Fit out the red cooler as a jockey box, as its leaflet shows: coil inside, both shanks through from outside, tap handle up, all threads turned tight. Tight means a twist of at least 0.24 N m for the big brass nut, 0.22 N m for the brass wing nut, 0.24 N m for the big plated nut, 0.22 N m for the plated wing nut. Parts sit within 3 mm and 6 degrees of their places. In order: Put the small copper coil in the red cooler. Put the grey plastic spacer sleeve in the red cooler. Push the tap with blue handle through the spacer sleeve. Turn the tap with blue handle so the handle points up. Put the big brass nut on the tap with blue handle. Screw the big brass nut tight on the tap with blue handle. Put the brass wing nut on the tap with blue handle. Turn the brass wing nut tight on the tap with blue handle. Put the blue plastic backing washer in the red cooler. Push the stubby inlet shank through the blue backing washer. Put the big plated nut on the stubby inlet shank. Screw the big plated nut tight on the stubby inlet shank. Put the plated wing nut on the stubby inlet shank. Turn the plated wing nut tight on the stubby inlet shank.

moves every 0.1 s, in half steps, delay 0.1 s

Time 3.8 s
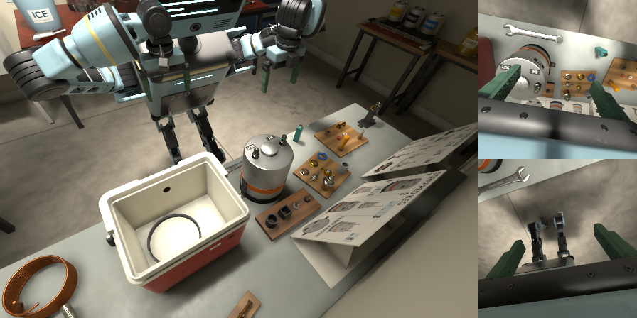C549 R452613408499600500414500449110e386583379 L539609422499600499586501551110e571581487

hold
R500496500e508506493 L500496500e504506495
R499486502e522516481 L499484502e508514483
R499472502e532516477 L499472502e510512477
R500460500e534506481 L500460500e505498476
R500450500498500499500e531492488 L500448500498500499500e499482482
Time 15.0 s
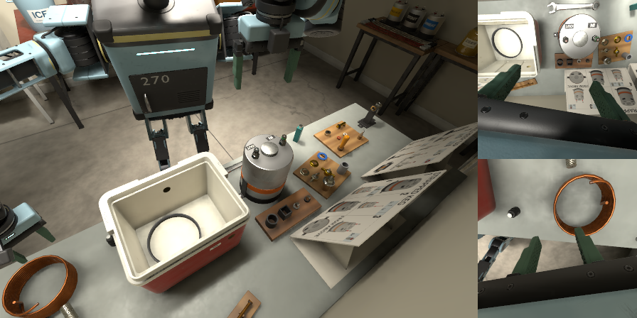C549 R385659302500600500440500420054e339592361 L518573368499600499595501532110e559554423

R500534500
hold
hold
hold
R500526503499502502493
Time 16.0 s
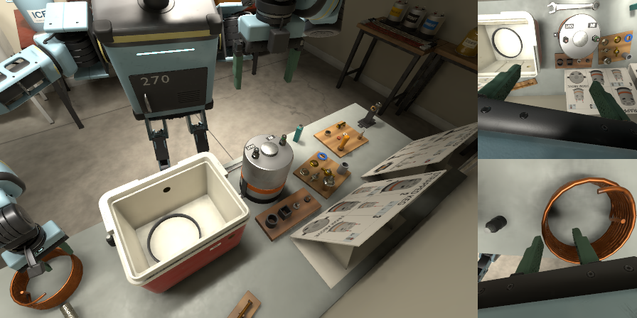C549 R385681303499600500440499420047e341601361 L518573368499600499595501532110e559554423

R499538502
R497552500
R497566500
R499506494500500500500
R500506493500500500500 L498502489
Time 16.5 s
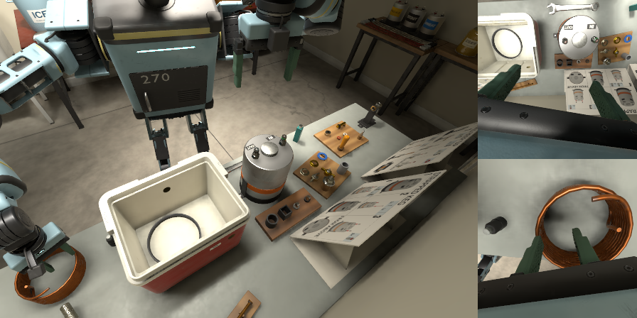C549 R385682304503600502440503420047e342602361 L518573369499600499595502532110e559554423

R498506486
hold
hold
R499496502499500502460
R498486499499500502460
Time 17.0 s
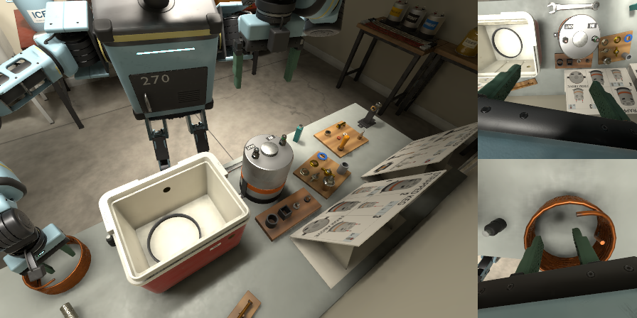C549 R386683303502600501440502420047e342602361 L518573368499600499595501532110e559554423

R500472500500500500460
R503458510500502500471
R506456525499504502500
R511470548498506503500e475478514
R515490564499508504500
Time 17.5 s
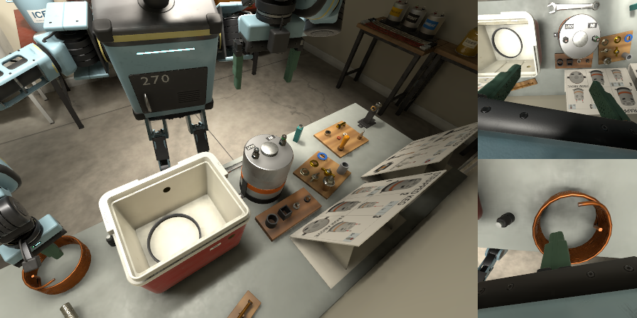C549 R387674306501600500438501421000e339599362 L518573368499600499595501532110e559554423

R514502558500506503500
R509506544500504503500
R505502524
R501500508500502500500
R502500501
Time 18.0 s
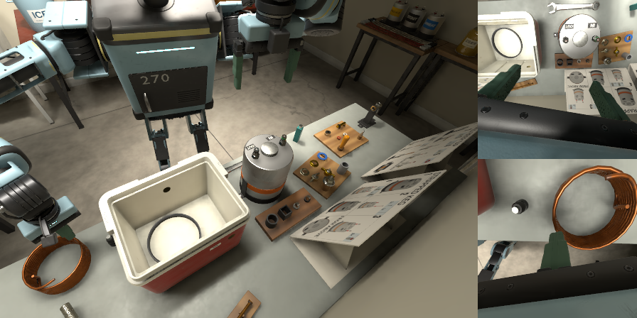C549 R389674318499600499435498424000e334597365 L518573368499600499595501532110e559554423

hold
R500504500500498500540
R499516502501494498540
R498532503503490500539
R496552505503486500500
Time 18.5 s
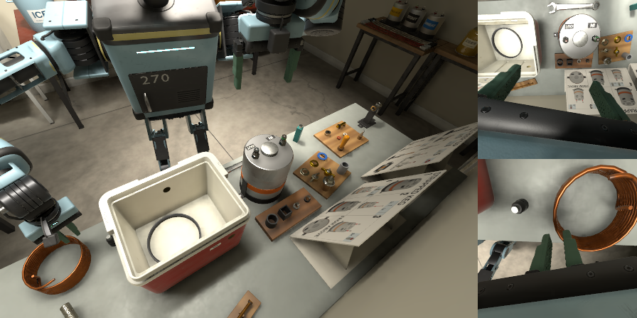C549 R389676318500600500437499423026e334598366 L518573368499600499595501532110e559554423

R496564505501484498500
R496560505501488498500
R499548502e508512496
R502534501
R500522500
